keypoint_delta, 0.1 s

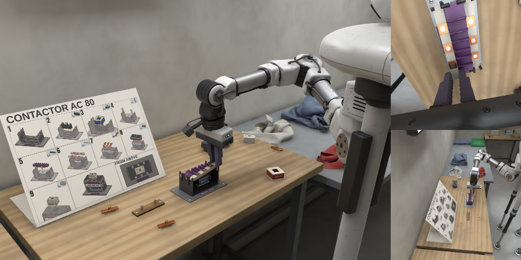R 73 520 1054, 11 99 10, -68 0 73, 13. Base. Camera 1465, 1 37 93, 100 -2 0

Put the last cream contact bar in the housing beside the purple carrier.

R500505500497500504503500496 B500500500
